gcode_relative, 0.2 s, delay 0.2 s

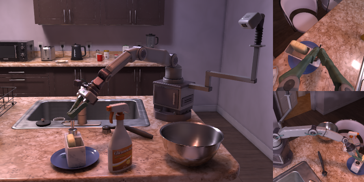R 721 -29 189, 68 -22 -70, -32 -95 -1, 0. Camera 1377 889 574, -74 -63 -25, -65 76 1

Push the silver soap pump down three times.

G91 G1 X-0.8 Y-0.1 Z-15.8
